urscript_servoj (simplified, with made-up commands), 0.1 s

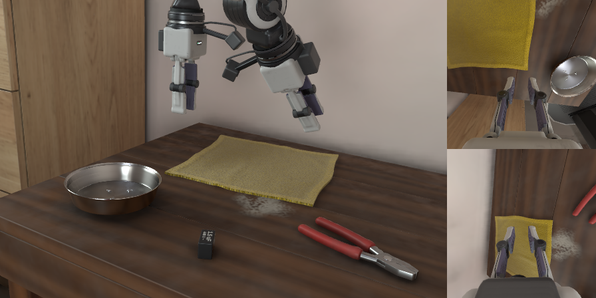R joints 94 -18 40 7 -16 51, 812 -2 149, 59 20 -79, -45 -72 -52, 26. L joints 112 -14 75 7 -37 -31, 626 140 138, 0 0 -100, -62 -79 0, 26. Torso joints 401. Camera 475 -658 328, 26 91 -32, 96 -26 5
right: servoj([1.6457, -0.3134, 0.6924, 0.1237, -0.2859, 0.8935])
right: rq_move(186)
left: servoj([1.9548, -0.2425, 1.3054, 0.1294, -0.6486, -0.5463])
left: rq_move(186)
set_torso([0.401])

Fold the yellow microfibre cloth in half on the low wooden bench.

right: servoj([1.6383, -0.3125, 0.6846, 0.1192, -0.2868, 0.8963])
left: servoj([1.9515, -0.2431, 1.3040, 0.1290, -0.6468, -0.5450])
set_torso([0.398])
